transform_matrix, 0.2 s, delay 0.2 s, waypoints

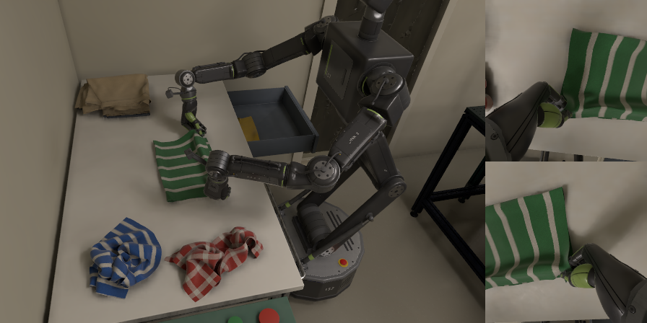R 545 -154 842, -51 67 -54, 47 -31 -83, 0, tips 15 48 123, 23 54 127, 4 49 126, -13 47 122, -28 49 110. L 525 129 844, -45 -71 -54, -45 -35 82, 0, tips 15 -45 124, 22 -51 126, 5 -48 126, -13 -47 122, -28 -49 109. Base. Camera 725 1022 1759, -22 -71 -66, -97 24 6
right matrix: 0.724 0.468 -0.506 0.545 0.671 -0.309 0.674 -0.154 0.159 -0.828 -0.538 0.842; gripper: 0.000; thumb: 0.015 0.048 0.123; index: 0.023 0.054 0.127; middle: 0.004 0.049 0.126; ring: -0.013 0.047 0.122; little: -0.028 0.049 0.110
left matrix: 0.773 -0.446 -0.451 0.525 -0.614 -0.347 -0.709 0.129 0.160 0.825 -0.542 0.844; gripper: 0.000; thumb: 0.015 -0.045 0.124; index: 0.022 -0.051 0.126; middle: 0.005 -0.048 0.126; ring: -0.013 -0.047 0.122; little: -0.028 -0.049 0.109
base: 0.000 0.000 0.000

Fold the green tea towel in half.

right matrix: 0.723 0.471 -0.506 0.547 0.672 -0.307 0.674 -0.154 0.163 -0.827 -0.538 0.841; thumb: 0.022 0.089 0.096; index: 0.017 0.023 0.111; middle: 0.005 0.036 0.118; ring: -0.012 0.048 0.122
left matrix: 0.774 -0.445 -0.451 0.525 -0.614 -0.348 -0.709 0.129 0.158 0.825 -0.542 0.844; thumb: 0.022 -0.087 0.095; index: 0.018 -0.023 0.111; middle: 0.005 -0.035 0.118; little: -0.027 -0.050 0.109
base: 0.000 -0.001 0.001
